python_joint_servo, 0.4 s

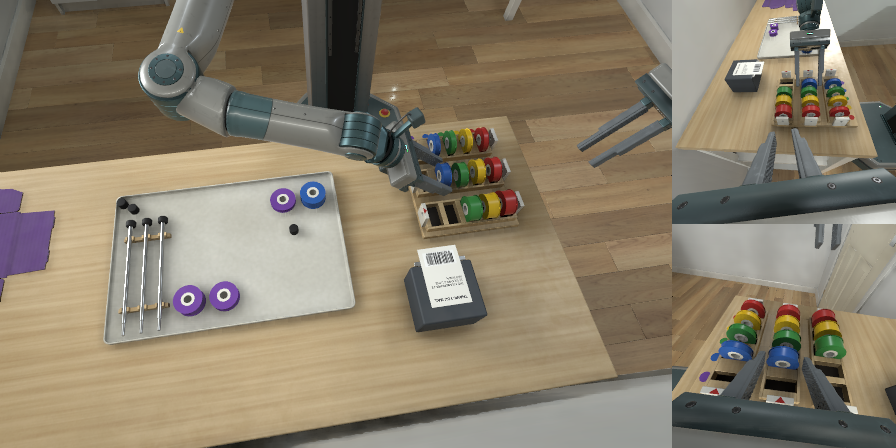R joints 75 31 -88 99 -83 42 -28, 607 66 47, 3 75 -67, 100 -5 -1, 66. L joints 92 57 -91 79 -51 71 -67, 682 314 166, 9 -66 -74, -99 -12 0, 28. Torso joints 654. Base. Camera 1021 -265 786, -42 10 -90, 20 98 2
right.servo_j([1.307, 0.532, -1.533, 1.730, -1.449, 0.727, -0.491])
right.gripper.move(0.066)
left.servo_j([1.609, 0.995, -1.596, 1.383, -0.892, 1.241, -1.175])
left.gripper.move(0.028)
torso.move(0.654)
base.move(0.000, 0.000, 0.000)

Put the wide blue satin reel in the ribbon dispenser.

right.servo_j([1.338, 0.537, -1.525, 1.746, -1.441, 0.752, -0.471])
